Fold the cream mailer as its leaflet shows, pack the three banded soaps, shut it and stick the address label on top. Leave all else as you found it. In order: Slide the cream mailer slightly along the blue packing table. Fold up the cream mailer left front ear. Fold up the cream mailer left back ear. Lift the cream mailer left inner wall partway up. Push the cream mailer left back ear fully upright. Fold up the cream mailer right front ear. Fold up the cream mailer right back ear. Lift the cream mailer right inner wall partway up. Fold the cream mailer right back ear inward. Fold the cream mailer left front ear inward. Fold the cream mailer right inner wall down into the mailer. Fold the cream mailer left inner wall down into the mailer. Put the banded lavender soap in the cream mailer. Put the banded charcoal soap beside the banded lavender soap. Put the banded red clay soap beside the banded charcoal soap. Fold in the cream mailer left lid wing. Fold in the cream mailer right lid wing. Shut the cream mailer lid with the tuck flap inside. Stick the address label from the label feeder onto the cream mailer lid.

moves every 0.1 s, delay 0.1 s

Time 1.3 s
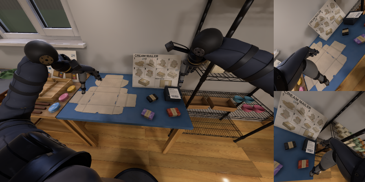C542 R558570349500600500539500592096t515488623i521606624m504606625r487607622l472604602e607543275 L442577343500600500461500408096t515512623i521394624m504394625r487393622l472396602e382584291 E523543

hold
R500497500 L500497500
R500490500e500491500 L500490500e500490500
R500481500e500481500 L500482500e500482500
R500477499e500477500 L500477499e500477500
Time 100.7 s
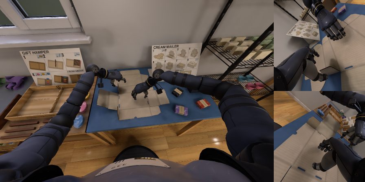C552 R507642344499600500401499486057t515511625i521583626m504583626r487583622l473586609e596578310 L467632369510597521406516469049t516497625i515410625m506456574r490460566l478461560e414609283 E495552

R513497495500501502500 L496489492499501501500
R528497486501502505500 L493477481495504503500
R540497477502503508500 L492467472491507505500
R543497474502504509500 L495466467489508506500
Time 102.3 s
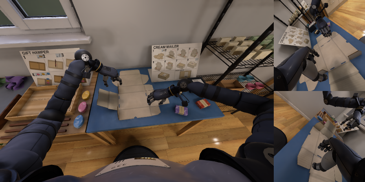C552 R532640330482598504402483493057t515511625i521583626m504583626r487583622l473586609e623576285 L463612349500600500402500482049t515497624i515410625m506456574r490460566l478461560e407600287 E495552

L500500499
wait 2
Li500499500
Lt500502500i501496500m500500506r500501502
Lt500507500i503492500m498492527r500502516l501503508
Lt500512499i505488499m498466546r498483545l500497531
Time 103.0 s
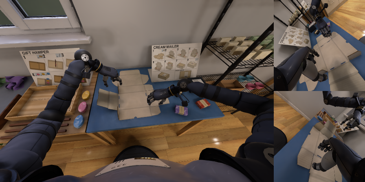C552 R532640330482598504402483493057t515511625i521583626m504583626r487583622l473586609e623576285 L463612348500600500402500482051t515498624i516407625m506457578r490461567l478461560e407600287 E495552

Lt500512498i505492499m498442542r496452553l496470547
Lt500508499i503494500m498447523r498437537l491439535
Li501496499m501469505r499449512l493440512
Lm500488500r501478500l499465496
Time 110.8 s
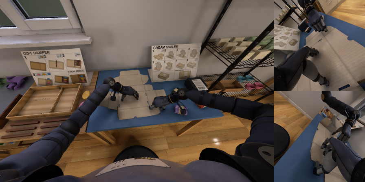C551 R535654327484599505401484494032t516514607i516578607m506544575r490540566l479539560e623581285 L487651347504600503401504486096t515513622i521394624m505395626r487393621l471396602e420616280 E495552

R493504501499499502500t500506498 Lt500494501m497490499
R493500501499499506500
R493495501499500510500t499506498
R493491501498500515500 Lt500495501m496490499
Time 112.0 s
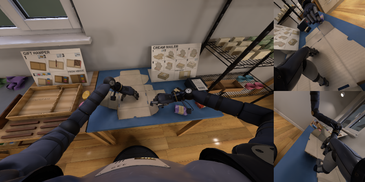C551 R530641326459591503409459494023t516523604i516578607m506544575r490540566l479539560e626581279 L486651347502600503401503487096t513513622i521394624m503390625r487393621l471396602e420616281 E495552

R475497500500499488500t499497501 Lt504495501m499496500
R473500500500500487500t499495502 Lm499497501
R472503500500500488500t500494502 Lm499499501
R472507500499500491500t500493503e481498528
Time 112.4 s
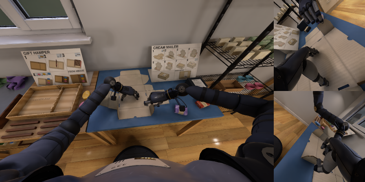C551 R521637325476597505403477494024t515522605i516578607m506544575r490540566l479539560e622577289 L487651347502600503401502487096t514513622i521394624m503389624r487393621l471396602e420616281 E495552

R473512500499500494500t500492503e480501525 Lt505495502m500501502
R476516500t500490503 Lt505494502m500502502
R479518500499499499500 Lt505494502m500503502
R481515500 Lt504494501m499503502
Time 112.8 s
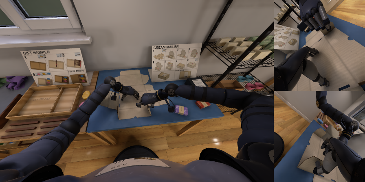C552 R511642323482598504402483493033t515513608i516578607m506544575r490540566l479539560e614579297 L487651347503600503401503487096t515514622i521394624m504390624r487393621l471396602e420616280 E495552

R484515500 Lm499503502
R488516500 Lm499504502
R491516501t501501499 Lt504494502m499505503
R495515502t501502499 Lm499506503
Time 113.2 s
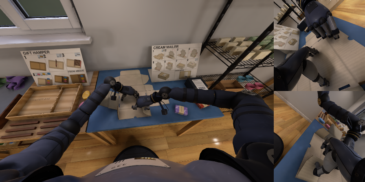C552 R505648322482598504402483493034t515512608i516578607m506544575r490540566l479539560e609583300 L487651347502600503401503487096t515514622i521394624m504390624r487393621l471396602e421615280 E495552

R497513502t501503499 Lm499507503
R498509502 Lt503493502
R499505502t501502499 Lm499507503
hold
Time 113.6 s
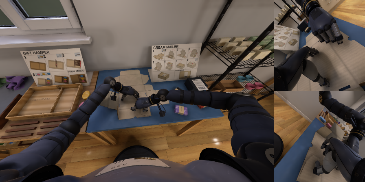C552 R504651322482598504402483493030t516516607i516578607m506544575r490540566l479539560e608585300 L487651347503600503401503487096t515515622i521394624m504391625r487393621l471396602e421616280 E495552

Lm499508503
hold
Lm499509503
Rt499500500 Lm500510503
R501502505
R501503505t499499500 Lm500511503
hold
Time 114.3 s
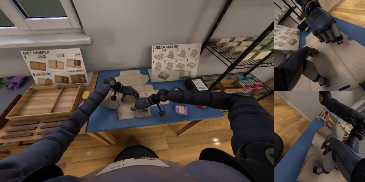C552 R504651323482598504402483493029t516517607i516578607m506544575r490540566l479539560e607585300 L487651347503600503401503487096t515514622i521394624m504391625r487393621l471396602e421616280 E495552

Lm500512503
hold
Lm500513503
hold
R501500503t500502500i500498501 Lm500514503
R506490503499499499500t500504500i500497500m500500499r500500499l500500499 Lt502493501
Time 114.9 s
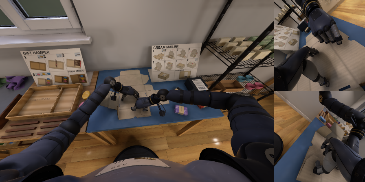C552 R504652323482598504402483493030t516516607i516578607m506544575r490540566l479539560e608585300 L487651347503600503401503487096t515515622i521394624m504391625r487393621l471396602e421616280 E495552

R513481504498498498500t501509498i501492498m500500497r500500497l500500497 Lm500515503
R518480504499499496500t501514496i502486495l501500497
R520485505500500494500t502515496i502486495m500500497r500500497l501501497
R522492505500500492500t502513496i502488496m501500497r500500497l501501498e509485498 Lm500516503
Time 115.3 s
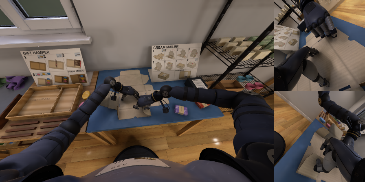C552 R509645323485599503401486492017t516525605i517569605m506544572r490540564l478539557e611581299 L487651347503600503401503487096t515515621i521394624m504391625r487393621l471396602e421616280 E495552

R526498505500499492500t502510498i501492499m501500497r500500497l501501498e510486496
R532503499505499493500t501507499i501494500m500500497r500500497l500500498e518487486 Lm500516503
R534505494510499495500t501505500i501496501m500500497r500500497l500500498 Lm500517503
R523504494508499497500t499487505i498510506m500500506r500500505l500499505
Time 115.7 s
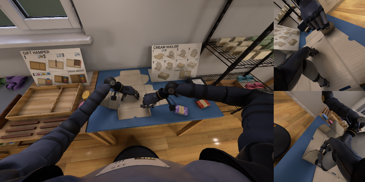C552 R523643323497600509400498491000t518540602i519557603m506544568r490540560l479540554e619573293 L488651346503600503401503487096t515515621i521394624m504392625r487393621l471396602e421616280 E495552

Rt499483506i497513506 Lm500517503
Lt502493502m500517504
Rt499496500i499503500m499500505
Rt500502499i500498499m499501504r500500501 Lm500518504
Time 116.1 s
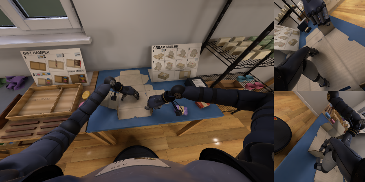C552 R527643322498599514401500490017t517524608i517569609m507543571r490540565l479539559e621573291 L488651347503600503401504487096t515515621i521394624m503392625r487393621l471396602e421616280 E495552

Rm499501505
Rm500501505 Lm501518503
Rm500501506
Lt502492502
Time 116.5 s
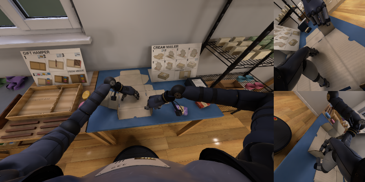C552 R527642322498599515401500490013t517527607i517567608m506543573r490540566l479539559e621572291 L488651347504600503401504487096t515516621i521394624m503393625r487393621l471396602e421616280 E495552

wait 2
Rm500501505
hold
Lm501518502
hold
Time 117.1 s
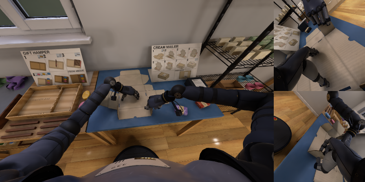C552 R527642322498599515401499490013t517527607i517567608m506543574r490540566l479539559e621572291 L488651347503600503401504486096t515516621i521394624m503393625r487393621l471396602e421616280 E495552

Lm501519502
hold
Lm502519503
hold
hold
hold
Lm501520503
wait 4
Lt501492502
Rm499501504
Lm501521503
hold
R497507503
R494507503499501500500t500504500i500495500m500501502
Rt500505500i501495500m501500501 Lt501492501
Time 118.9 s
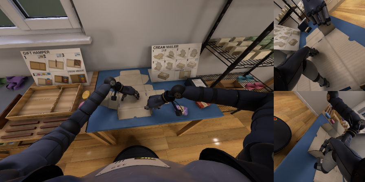C552 R526642322498599515401499490013t517527607i517566608m506543574r490540566l479539559e620573292 L488651347504600503401504486096t515516621i521394624m504393625r487393621l471396602e421616280 E495552

Ri501494500
Ri501494500m500500501 Lm502521503
Ri500494500 Lt501492502
Rt500501500i500494500 Lt501492502
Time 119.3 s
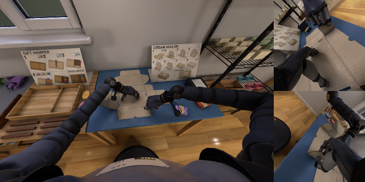C552 R525642322498599515400499490004t517532607i518559608m506543572r490540566l479539559e620573292 L488651347503600503401504486096t515515621i521394624m504393625r487393621l471396602e421616280 E495552

Rt500503500i500494500 Lm501522502
R500505503t500504500i500499499
Rt500504500m500501503
Rt500504500 Lt501491502
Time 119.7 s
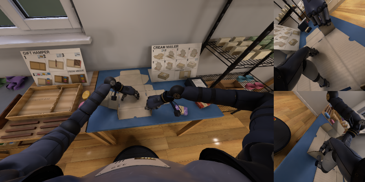C552 R525643322498599515400499490000t517535607i518556609m506543571r490540566l479539559e620573292 L488651347503600503401504486096t515515621i521394624m504394625r487393621l471396602e421616280 E495552

Lm501521503
Rt500503500
Rt500504500
Rt500504500
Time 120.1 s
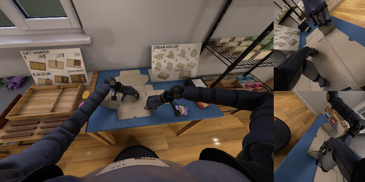C552 R525643322498599515400499490000t517539607i518557608m506543571r490540566l479539559e620573292 L488651347503600503401504486096t515515621i521394624m504393625r487393621l471396602e421616280 E495552

Rt500501499i500497499
Rt501506495i502491495m500501501r500501498l500500498
Rt502513490i503485491m500501498r500500497
R500504505t503516488i504483488m500500497l501500497
